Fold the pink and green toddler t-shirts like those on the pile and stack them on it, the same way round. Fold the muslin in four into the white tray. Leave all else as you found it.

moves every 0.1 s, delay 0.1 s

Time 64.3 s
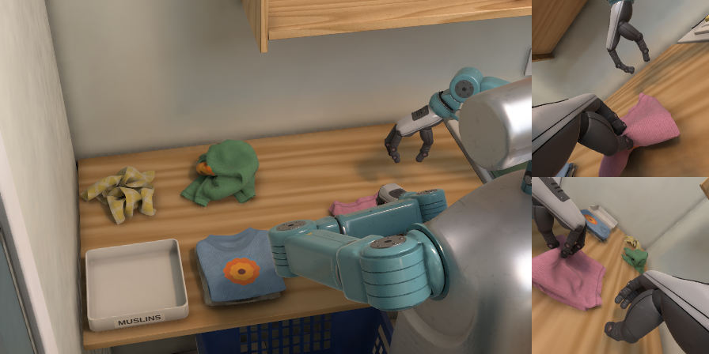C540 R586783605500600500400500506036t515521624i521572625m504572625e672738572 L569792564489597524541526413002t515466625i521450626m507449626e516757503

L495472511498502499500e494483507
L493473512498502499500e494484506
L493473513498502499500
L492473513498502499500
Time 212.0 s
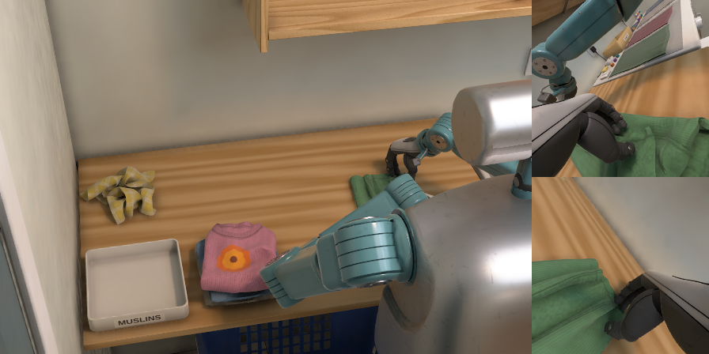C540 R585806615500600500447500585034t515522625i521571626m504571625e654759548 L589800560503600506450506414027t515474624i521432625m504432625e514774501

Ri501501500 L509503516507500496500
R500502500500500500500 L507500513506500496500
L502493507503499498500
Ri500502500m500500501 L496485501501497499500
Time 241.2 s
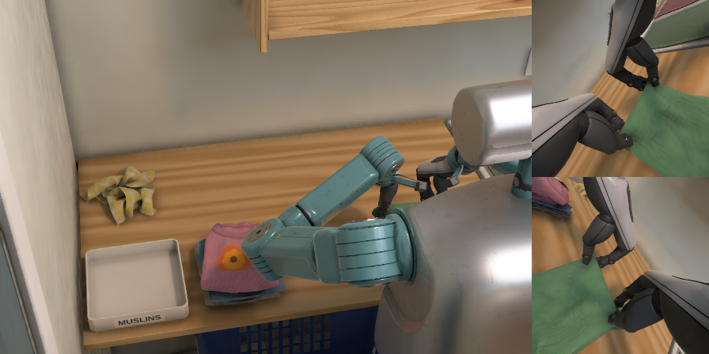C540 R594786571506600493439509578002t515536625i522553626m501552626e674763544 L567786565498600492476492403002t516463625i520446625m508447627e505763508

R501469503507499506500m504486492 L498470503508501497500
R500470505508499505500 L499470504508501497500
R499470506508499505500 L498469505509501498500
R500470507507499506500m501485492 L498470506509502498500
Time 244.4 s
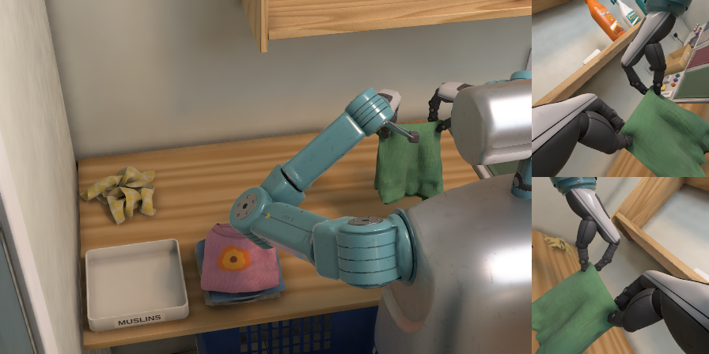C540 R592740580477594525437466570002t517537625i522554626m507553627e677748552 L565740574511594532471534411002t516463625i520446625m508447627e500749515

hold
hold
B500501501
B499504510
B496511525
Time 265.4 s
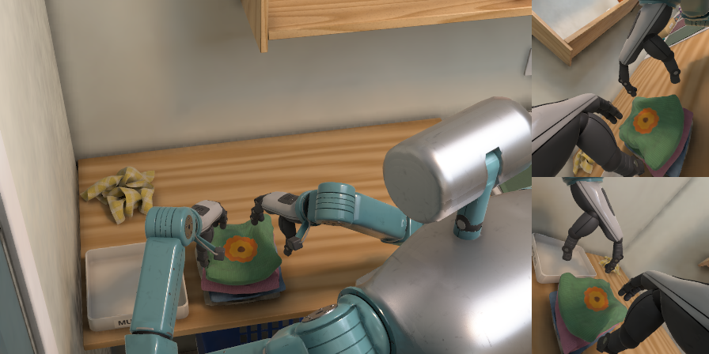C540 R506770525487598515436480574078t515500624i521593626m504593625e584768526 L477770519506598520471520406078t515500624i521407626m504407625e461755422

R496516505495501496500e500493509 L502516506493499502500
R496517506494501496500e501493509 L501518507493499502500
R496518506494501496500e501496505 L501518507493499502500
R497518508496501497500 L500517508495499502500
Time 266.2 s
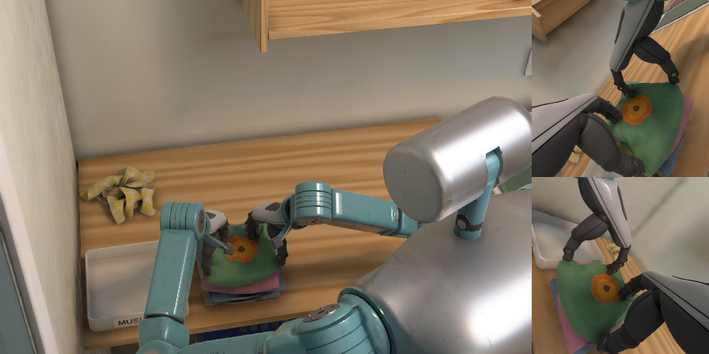C540 R503784531498600503437496578078t515500624i521593626m504593625e585766529 L477784525501600504474504404078t515500624i521407626m504407625e464757432

R500514503 L500515503
R500510501 L500511501
R500506501 L500506501
R500503501
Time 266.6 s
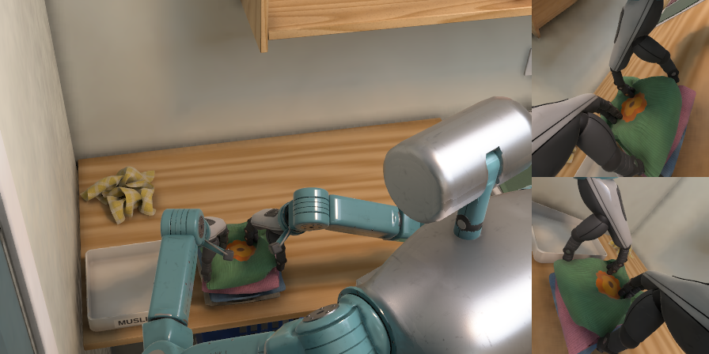C540 R503790532498600503437497578078t515500624i521593626m504593625e587767529 L476790527501600504474504404078t515500624i521407626m504407625e466759433

R500502500 Li500499500
L500501500499500500500
hold
hold
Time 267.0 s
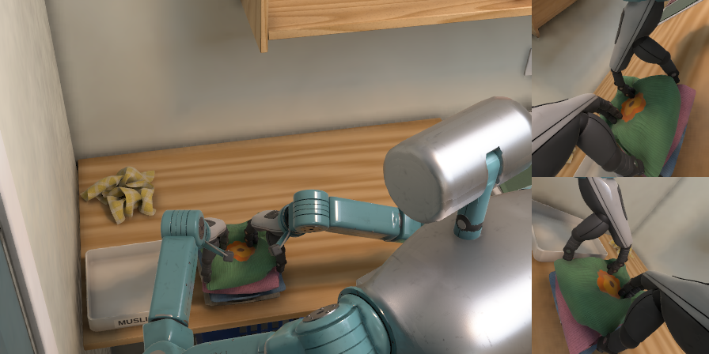C540 R503791533497600503437496578078t515500624i521593626m504593625e587768528 L476791527501600504474504404078t515500624i521407626m504407625e466759433

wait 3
Lt500500501
hold
hold
Lm500501500
Lt500495500i500503500m500502500
Lt500490500i500506500m500504500
Lt500485500i500509501m500505500
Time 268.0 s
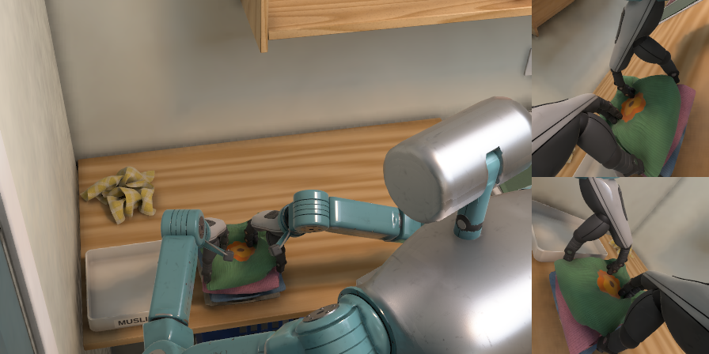C540 R503791532497600503437496578078t515500624i521593626m504593625e587768528 L476791527501600503474503404074t515497625i521408626m504408625e466759433

Lt500490500i500507500m500505500
Ri500499499m499500500 Lt500496500i500505500m500505500
Li500504499m500505500
Ri500501500 Lt500500499m500504500
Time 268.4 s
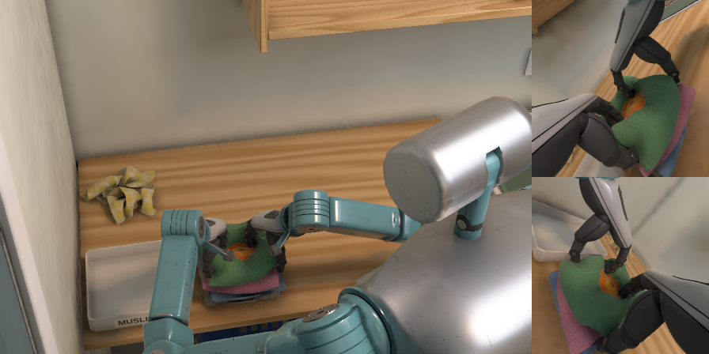C540 R503791533497600503437496578078t515500624i521593625m504593625e587768528 L476791527501600503474503404058t515487625i521415626m504414625e466759433

Ri500501500 Lt500500499m500503500
Lm500503500
Lt500499500i500502500m500503500
Rm501500500 Lt500499500
Lm500502500
Ri500500501m501500501
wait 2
R500496500 L499496499
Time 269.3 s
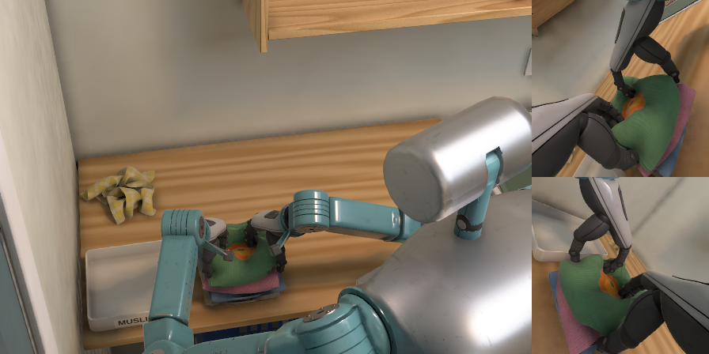C540 R503791533498600503437496578078t515500624i521594626m505593626e587768528 L476791527501600503474503404054t515487624i521418625m504419625e466759433

R501490500m499500500 L499491499
R502484499501499500500 L498484498501500500500m500501500
R504479498m500500499 L497479497502500500500
R504477498502499502500m500500499 L496477496503501499500m500501500
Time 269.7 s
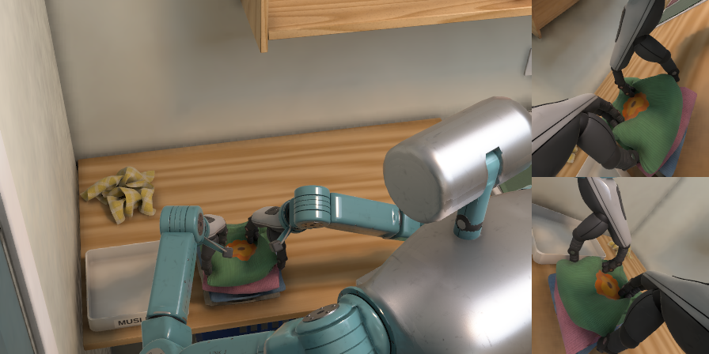C540 R503787532498600503437496578078t515500624i521594626m504593626e586767529 L476787527501600504474504404053t515487624i521419625m504420625e465758433

R505477498503499503500 L496477496504501499500t500502500i500498500m500497500
R505477498504499503500 L496477496504501499500t500508500i500492500m500491500
R505476498504499503500e499492507 L496476496505501498500t500512500i500488500m500487500
R505477497505499503500e500492508 L496477496506502498500t500510500
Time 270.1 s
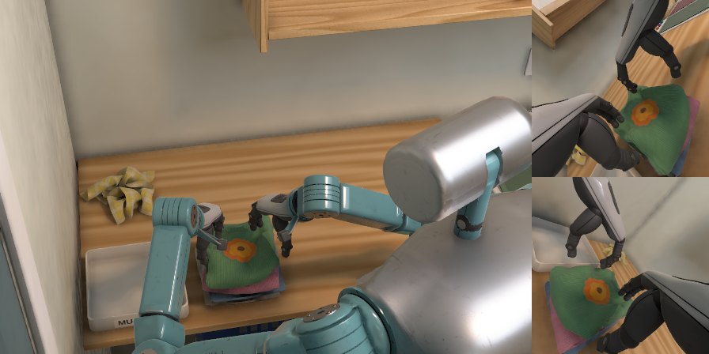C540 R505777532494600507436490576078t515500624i521594626m504593625e586765531 L474777525502600509473509404059t515490624i521416625m504416625e463755431

R506478497505498504500 L496477496506502498500
R506477497505498504500 L496478495506502498500
R506478497505499504500 L496478495506502498500
R504483497504499503500 L497483495505501498500
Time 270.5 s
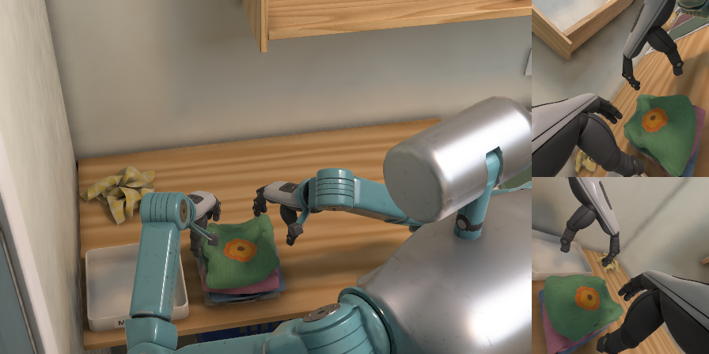C540 R507767531488598514435481574078t515500624i521594626m504593625e586762534 L473767524505598518471519406078t515499624i521407625m504407625e461753428

R503488498502499502500 L498488497503501499500
R502494500501500501500 L499494499
L499498500501500500500
hold
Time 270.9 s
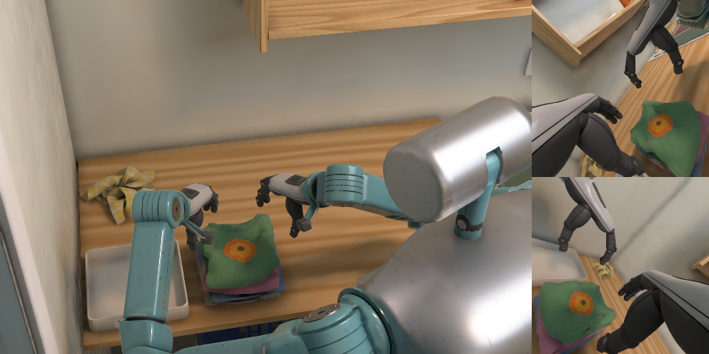C540 R509761530484597518435476572078t515500624i521594626m504593625e585761535 L472761522507597523470524408078t515500624i521407625m504407625e460751426

hold
R499500499500499500500t500504500i500499499m500497500 L494498501499498500500t500496500i500504500m500503500
R499500499500497500500t500506500i500493499m500495500 L487495503499495500500t500491500i500509500m500508500
R499501498499495499500t500506500i500490500m500495500e503497505 L479491504499492500500t500487500i500513500m500512500
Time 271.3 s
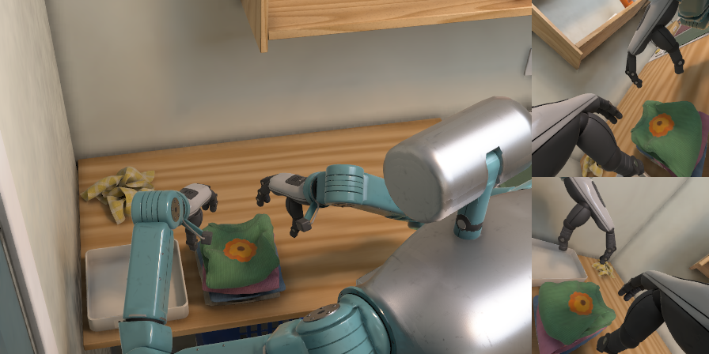C540 R509762530484597518435476572077t515501624i521593626m504593625e585761535 L471761523507597523471524407076t515499624i521408625m504407625e460751426

R498502497499493498500t500506500i500494500m500495500e504494508 L474490505499489500500t500497500i500503500m500501500
R497502495499491498500t500505500i500496500m500495500e504491511 L473489507499488500500t501486500i500509500m500504500
R496502495498489498500i500497500m500499500e506489514 L475491507498488501500t500497500i500503500m500505500
R496503495498487497500t501511500i500492500m500496500e507487514 L479493508498488501500t500498500m500505500
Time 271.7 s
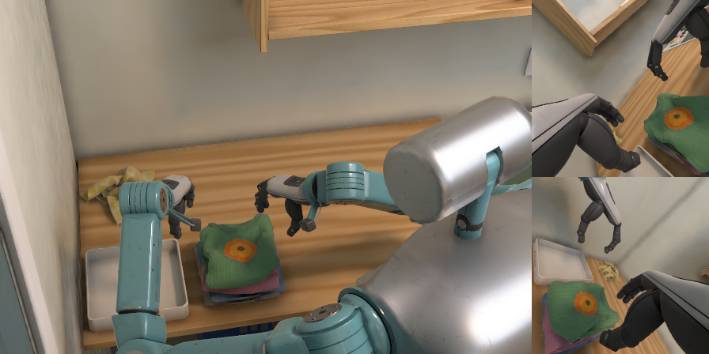C540 R508762529484598516428478565062t515509624i521584625m504586625e587758538 L461757525504597522485523404057t515488624i521418625m504415625e458748428

R495504495498487497500t500501500i500500501m500498500e507486514 L481495509498488500500t500495500i500504500
R495504495498488497500t500498500i500502500e506486513 L483497509499488500500t500501500i500499500m500501500
R495505495497488497500e505491509 L484497509499488500500i500499500
R495504495497488497500 L486497509499488500500
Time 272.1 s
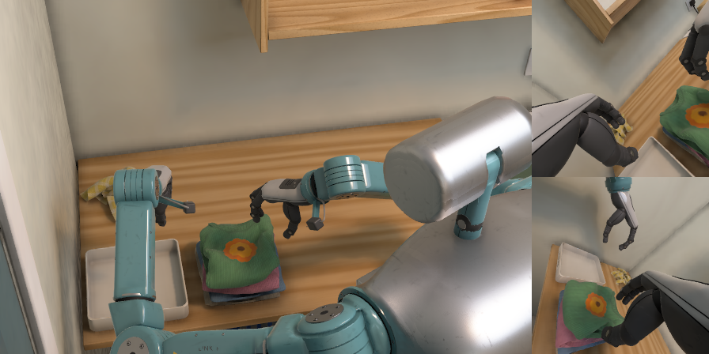C540 R506764526486599510416483551055t515512624i521582626m504583625e589752544 L452755528500598520502520402046t515482625i521423625m504420625e458745432

R494505496498488498500i500501500 L488498509498488500500
R494505496498487498500 L492500508499491501500
R494505496498487497500 L495499506500494501500
R493505496499488497500 L498500503500497500500
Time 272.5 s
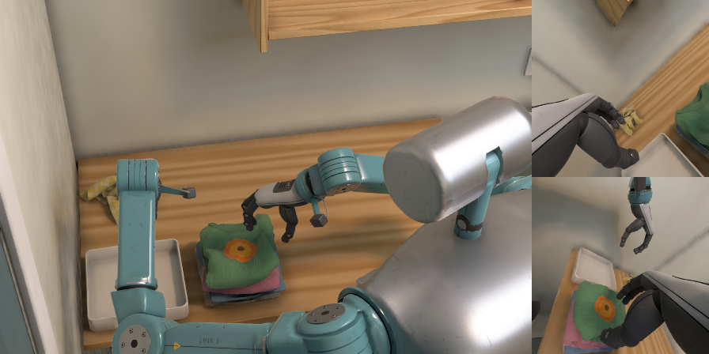C540 R504766524489599505407488535058t515511624i521583625m504583625e590751545 L447754532497598518518518403050t515486624i521421625m504420625e458744436

R492505495500488498500
R491506495500487497500
R490506495499487497500
R490507495499488497500
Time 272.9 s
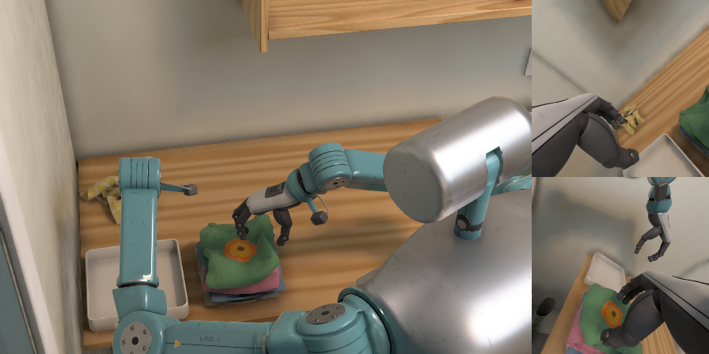C540 R500768522493600502402493518058t515511624i521583625m504583625e589750545 L446754533497598517520518404050t515486624i521421625m504420625e459743437

R491507496500488498500
R492509496500487498500
R492511497500488497500
R493514498500489497500
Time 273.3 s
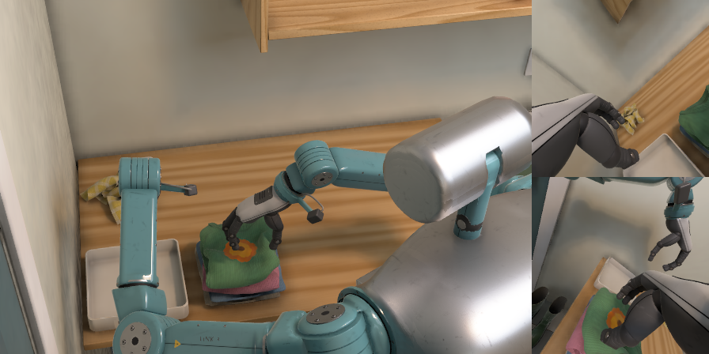C540 R497772520497600501400497499058t515511624i521583625m504583625e586749544 L446754532497598517520518404050t515486624i521421625m504420625e459743437

R495517499499490498500
R497524502499493499500
R498530505500496500500
R498529506
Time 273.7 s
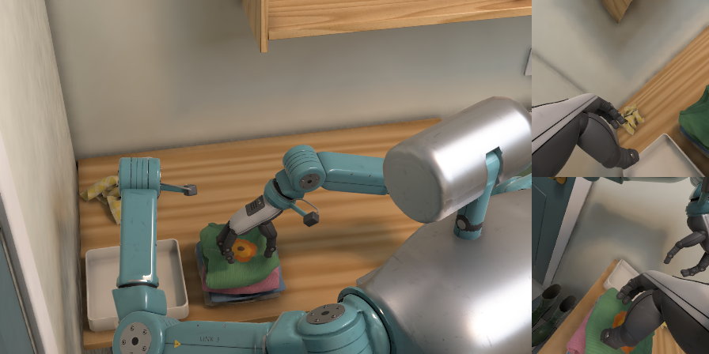C540 R494779519500600500401500485058t515511624i521583625m504583625e585750542 L446754532497598517520518404050t515486624i521421625m504420625e459743437

R499523505500499500500
R499515504
R499510503
R500505502
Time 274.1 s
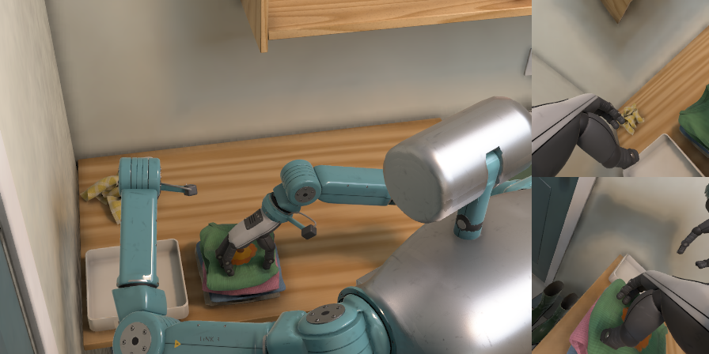C540 R494789521500600500402500483058t515510624i521583625m504583625e586754541 L446754532497598517520518404050t515486624i521421625m504420625e459743437

hold
hold
hold
hold
R500492500
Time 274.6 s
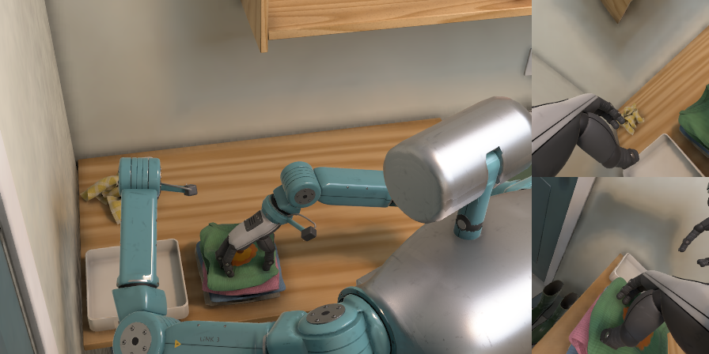C540 R494790522500600500402500483058t515510624i521583625m504583625e587755540 L446754532497598517520518404050t515486624i521421625m504420625e459743437

R500482500
R500472500
R500466500500501500500
R501466500500505502500
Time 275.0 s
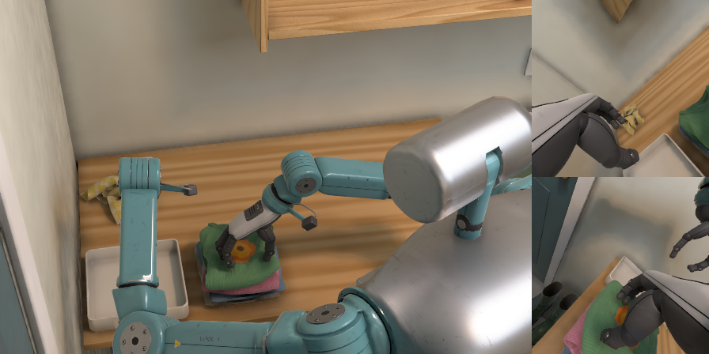C540 R494781522500600500401500483058t515510624i521583625m504583625e586752542 L446754533497598517520518404050t515486624i521421625m504420625e459743437

R502471501500509504500
R505474504500512505500e506493508
R508476506501514505500
R511479508501515505500
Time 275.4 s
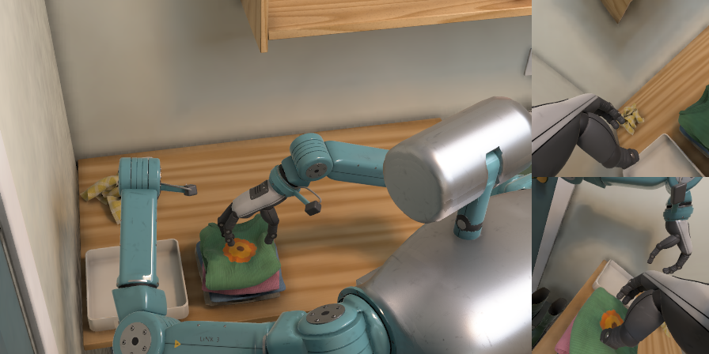C540 R495769523494600501400494497058t515510624i521583625m504583625e586748544 L446754532497598517520518404050t515486624i521421625m504420625e459743437

R513482510500514506500
R515485511500514506500
R516489512500513505500
R513494510500511503500
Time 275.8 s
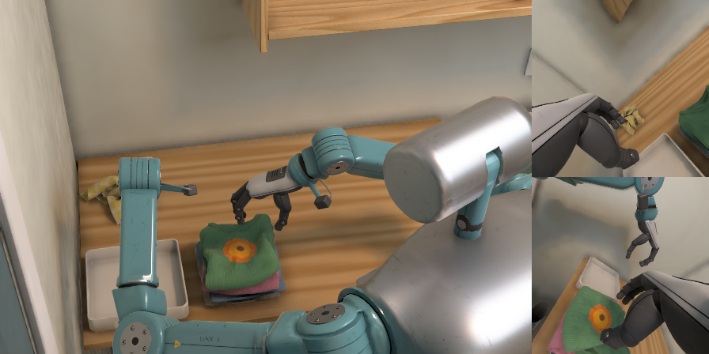C540 R501761528486599503403486518058t515510624i521583625m504583625e591748547 L446754532497598517520518404050t515486624i521421625m504420625e459743437

R510497508500508502500
hold
hold
hold
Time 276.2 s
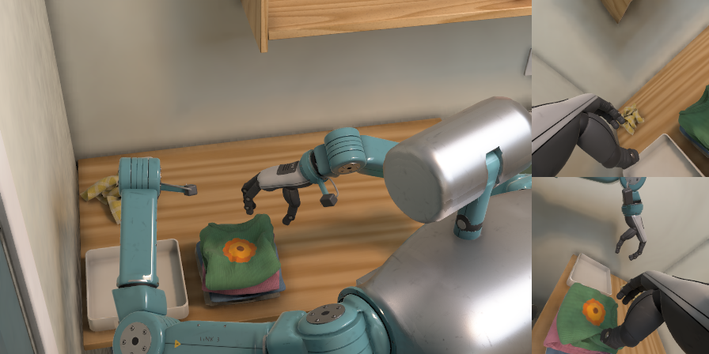C540 R504760530483599504405483527058t515510624i521583625m504583625e595749549 L446754532497598517520518404050t515486624i521421625m504420625e459743437

R500500500 B501499499
B504499491
B510497477
B518495462
B525493449
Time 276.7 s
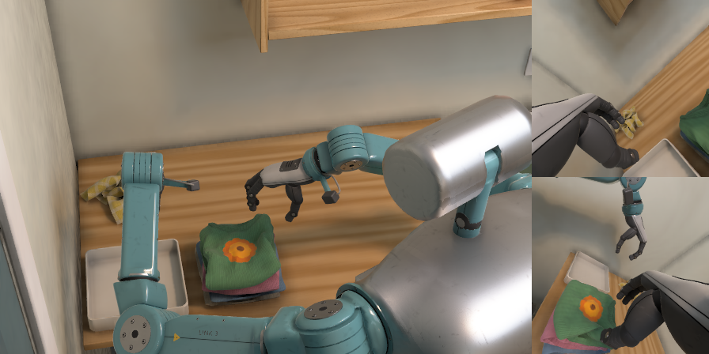C540 R506760534484599505406483530058t515510624i521583625m504583625e598749550 L448754538497598518517518403050t515486624i521421625m504420625e458743443

B529492439
B531491433
B532491432
B531491435
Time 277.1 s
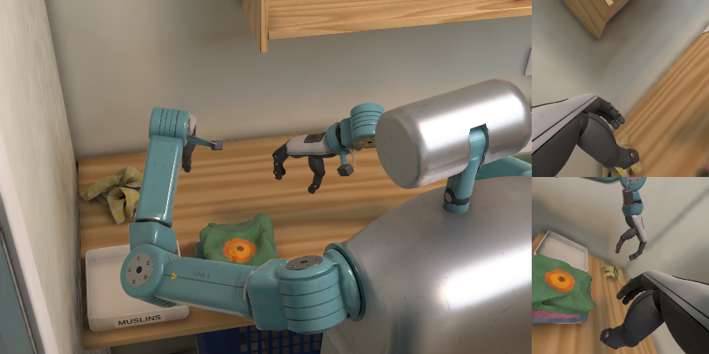C540 R521760559485599508413483547058t515510624i521583625m504583625e614749558 L465754574500598518499518402050t515486624i521421625m504420625e457743478

B527492442
B522494453
R500499498501500500500 B515496466
B508498482
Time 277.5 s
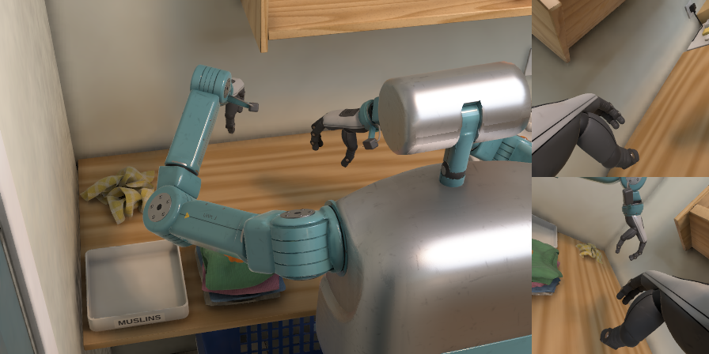C540 R540760581487599510423483561058t515510624i521583625m504583625e631749563 L487754605503598517482517403050t515486624i521421625m504420625e462743512

hold
hold
hold
hold
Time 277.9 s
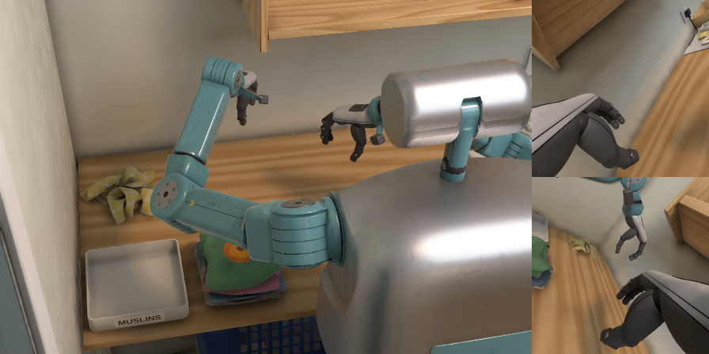C540 R543760584487598511425483564058t515510624i521583625m504583625e634749563 L491754610504598517479518404050t515486624i521421625m504420625e463743518

hold
R501500500 L498500499500499500500
R502500499 L495500497500497500500
R505500499 L491501495500494500500
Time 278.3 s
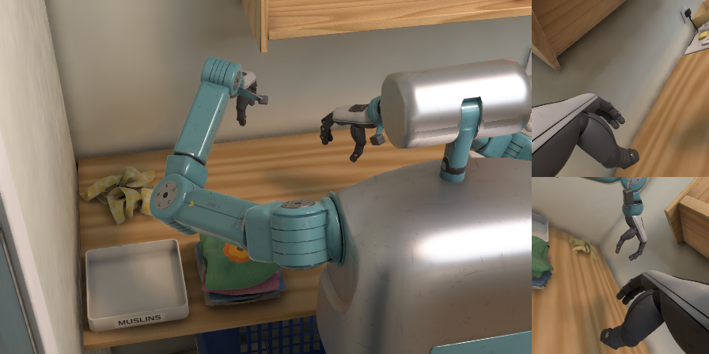C540 R543760584487598512425483564058t515510624i521583625m504583625e634749563 L491754610504598517479518404050t515486624i521421625m504420625e463743517

R507499500 L487501493499492500500
R509499499501500501500 L483502490499489500500
R511500499501501501500 L480502488499487500500
R512500499 L478504487499486500500
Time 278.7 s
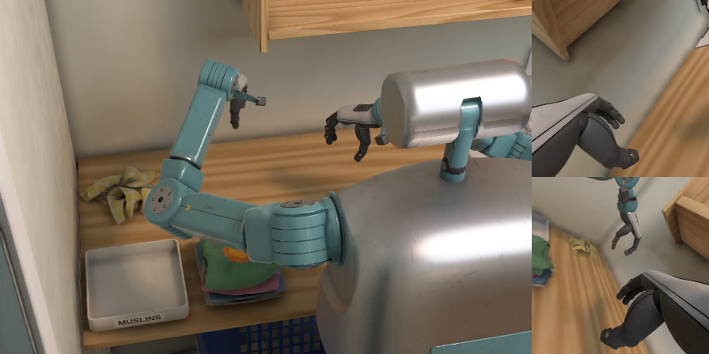C540 R546760584486598512425482564058t515510624i521583625m504583625e636749563 L485755607502599517491517402050t515486624i521421625m504420625e461744514

R512499499 L477505488499485500500
R513499499 L477506488499485500500
R513499499501501501500 L478506488499485500500
R513499499 L479506489499485500500
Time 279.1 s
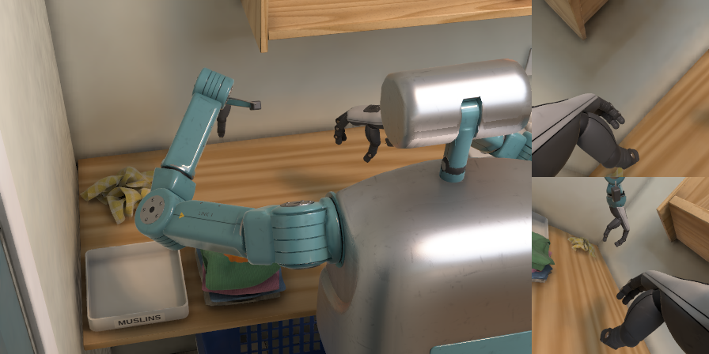C540 R551760583486598513426481564058t515510624i521583625m504583625e641750562 L476757601499599516512516402050t515486624i521421625m504420625e457745508

R512500498 L480507490499485500500
R513500499 L480508490499485500500
R512499499500500501500 L480508491499485500500
R513499499501501501500 L481508492499485500500
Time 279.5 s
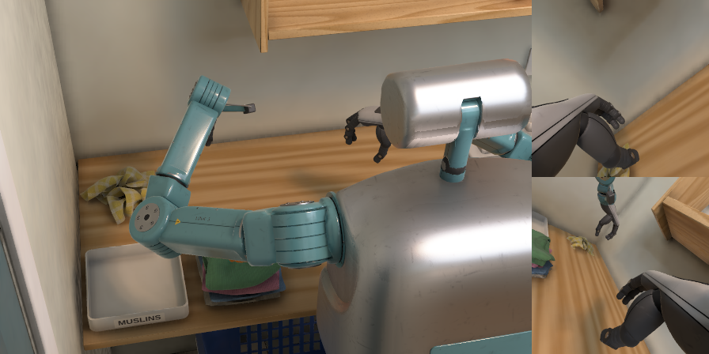C540 R557759583485598514426480565058t515510624i521583625m504583625e647751561 L467760596496599514534515407050t515486624i521421625m504420625e455746504

R513500498 L482509492499485500500
R513500499 L482509492499485500500
R512499499500500501500 L482509493499485500500
R512499499 L483511494498485499500
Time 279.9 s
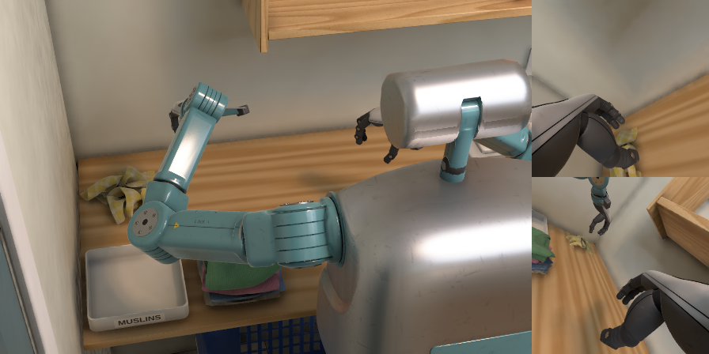C540 R562759582484598515427478565058t515510624i521583625m504583625e652751559 L459763593493599512554513417050t515486624i521421625m504420625e455747502

R513499499501501501500 L484512494498485498500
R513499499 L484513494499485498500
R512499499 L484515494499485499500
R512499499 L485516495499485499500
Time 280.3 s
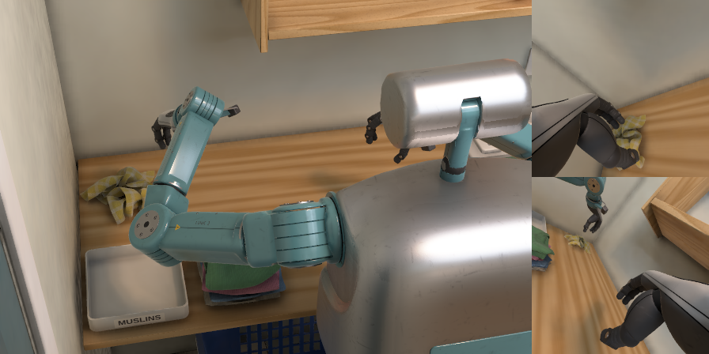C540 R568759582483597516428477565058t515510624i521583625m504583625e658752557 L452768590494599508571510431050t515486624i521421625m504420625e455749502

R512500499500500501500 L485517495498485499500
R513500499501501501500 L486517495498485498500
R513499498 L486517495499485498500
R512499499 L487518496499486499500e503502503
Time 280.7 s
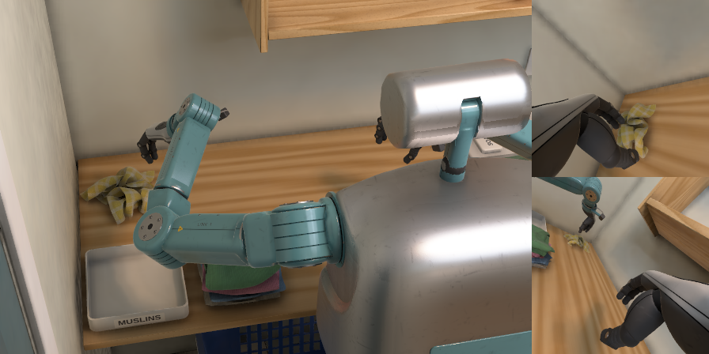C540 R573758582482597517429475566058t515510624i521583625m504583625e664751555 L445775587495600504585507448050t515486624i521421625m504420625e457751503

R511500499500500501500 L488518497498487499500
R510500499 L490515498499488499500
R509499500 L492512498500490499500
R505499500 L495509498500494500500
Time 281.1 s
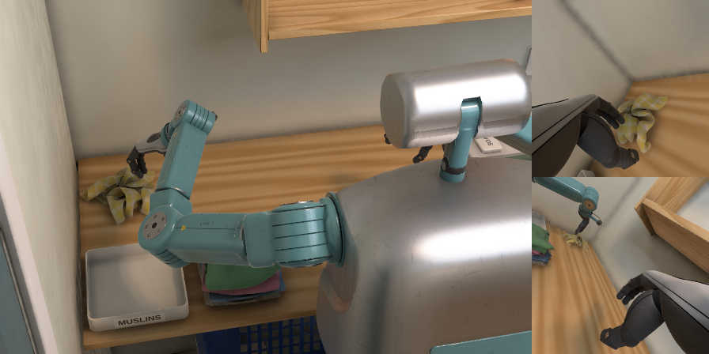C540 R578758581481597517429474566058t515510624i521583625m504583625e669751552 L440783586496600502594504466050t515486624i521421625m504420625e459752505

R503500500500501500500 L497506499499496500500
hold
hold
hold
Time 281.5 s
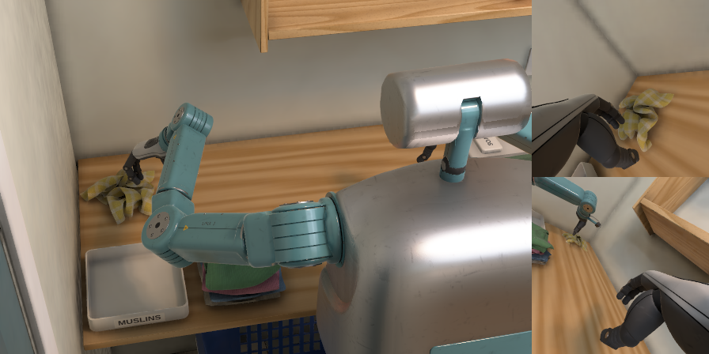C540 R579758581481597517430474566058t515510624i521583625m504583625e671750551 L438785585497600501596504473050t515486624i521421625m504420625e460753506

hold
hold
R500500499 L499500500
L499500499
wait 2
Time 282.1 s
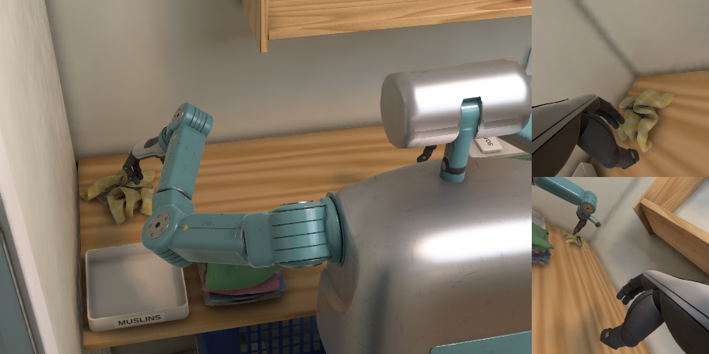C540 R579758581481597517430474566058t515510624i521583625m504583625e671750551 L438785585496600501596504472050t515486624i521421625m504420625e460753506

hold
L499500501500499500500t500499500i500501500
L498501501500497500500t500492499i500505499m500503499
L497503502500494499500t500498500i500502500m500502500
L496506502500492499500t500494500i500503500m500502500
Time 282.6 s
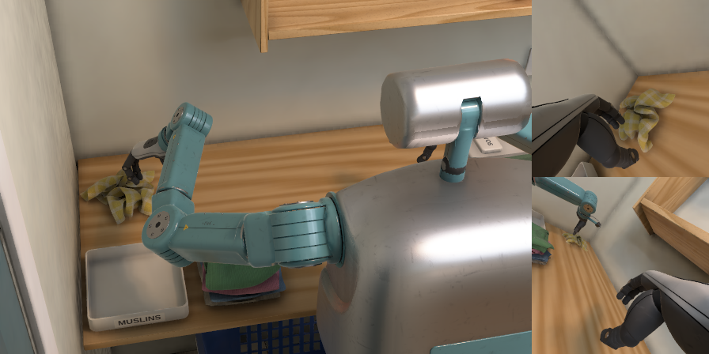C540 R579758581481597517430474566058t515510624i521583625m504583625e671750551 L438785585496600501597504474047t515484624i521423625m504421625e460753506

L496509502500491500500t500501500i500499500m500501500
L496510502500490500500
L497512502500490500500i500499500
L497513502500491500500
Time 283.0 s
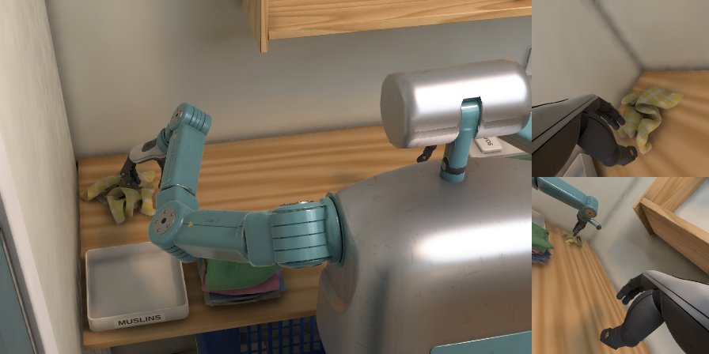C540 R579758581481597517430474566058t515510624i521583625m504583625e671750551 L436789586497600500599503487043t515481624i521424625m504423625e463753510

L498515501500491500500
L498516501500491500500
L498517501500492500500
L499518500500494499500
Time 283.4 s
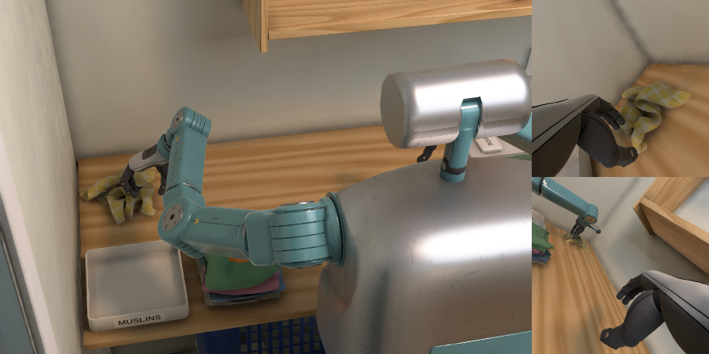C540 R579758581481597517430474566058t515510624i521583625m504583625e671750551 L435795586498600499600502501044t515482624i521424625m504423625e467754514

L499521499
L499523500500499500500
L499519500
L500513500
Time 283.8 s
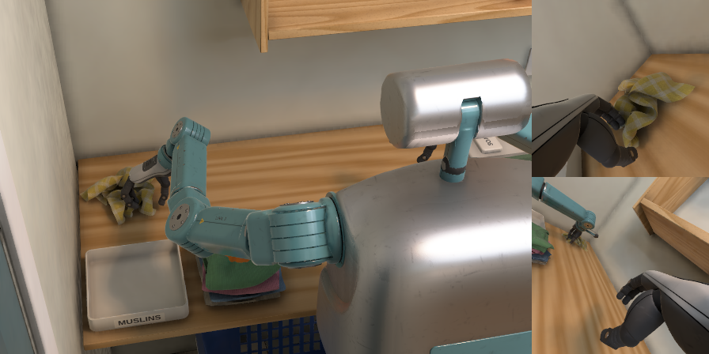C540 R579758581481597517430474566058t515510624i521583625m504583625e671750551 L435804587499600499600501507044t515482624i521424625m504423625e470756516

L500507500
hold
hold
hold
